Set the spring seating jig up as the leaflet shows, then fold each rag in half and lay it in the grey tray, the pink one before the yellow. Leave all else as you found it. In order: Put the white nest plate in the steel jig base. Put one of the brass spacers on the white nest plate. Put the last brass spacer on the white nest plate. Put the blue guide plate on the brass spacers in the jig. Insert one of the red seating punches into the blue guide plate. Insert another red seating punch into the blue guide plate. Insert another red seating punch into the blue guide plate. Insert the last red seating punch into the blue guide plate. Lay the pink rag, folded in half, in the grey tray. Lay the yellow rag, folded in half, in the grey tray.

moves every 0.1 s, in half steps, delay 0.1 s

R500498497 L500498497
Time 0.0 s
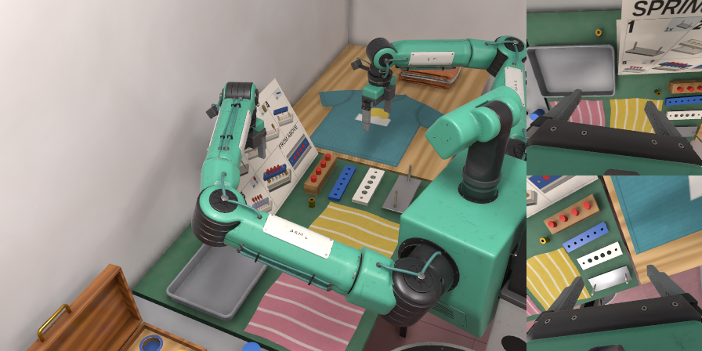C539 R569748620500600501564500577110e660706630 L474737558500600501564500577110e466697465

B498502505
B493508518
B485517535
B478524550
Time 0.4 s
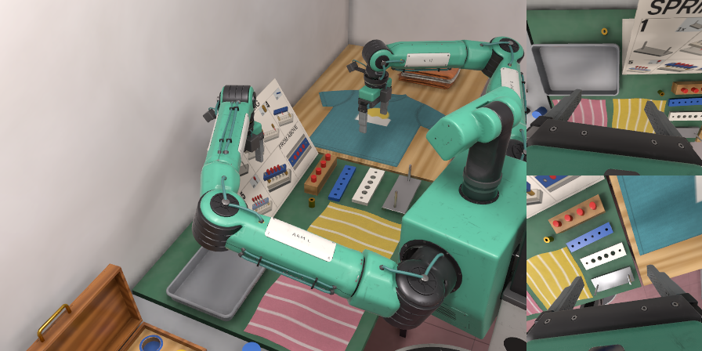C539 R564748617499600500561500579110e657706629 L472738551500600500561500579110e466697461

B473529561
B471531567
L504498501 B471530567
B474527562
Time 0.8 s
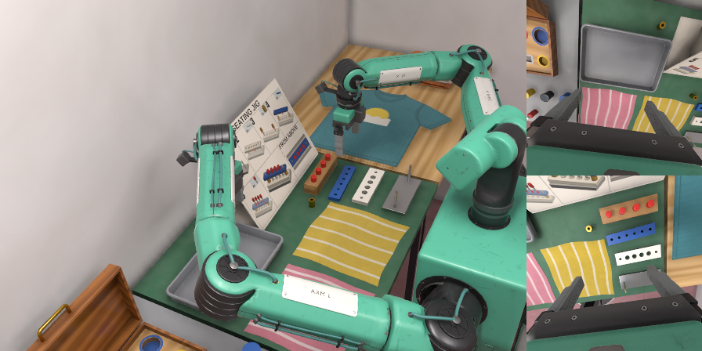C539 R538747584500600501543500590110e625706616 L461737501500600501544499590110e475697410

B478523551
B485517536
R502500503 B492509519
hold
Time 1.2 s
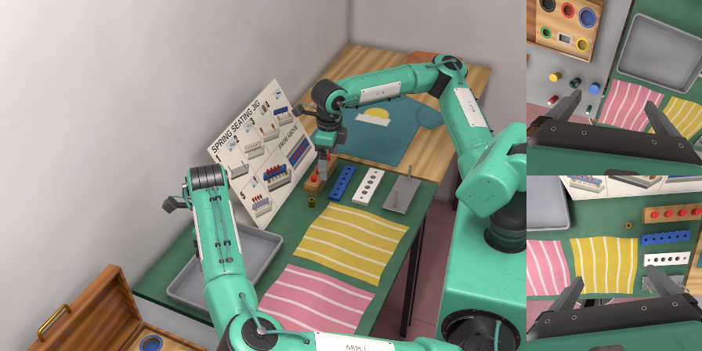C539 R527747564500600501533499594110e610706607 L460737473500600501534499594110e484697385

hold
hold
hold
hold
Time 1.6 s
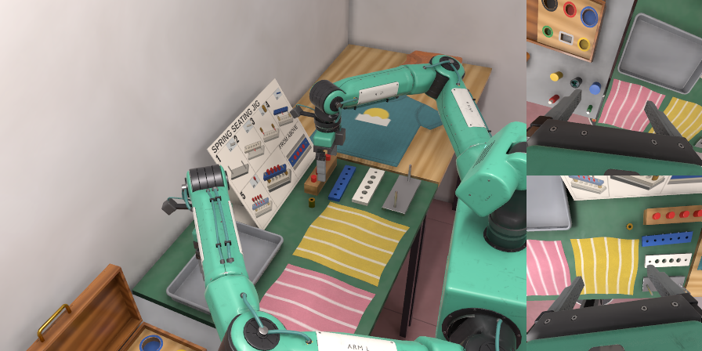C539 R527748566499600500533500594110e610706607 L460737475500600500534500594110e484697385

hold
hold
R509508506500510500464
R517518515500522500500
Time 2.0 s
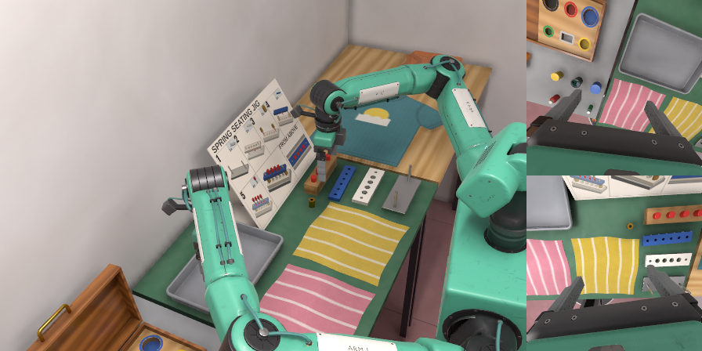C539 R528748566499600500535500594097e611707607 L460737475500600500534500594110e484697385

R530534530500538500500
R541548542500554500500
R550558551502566499500
R553562556502570499500
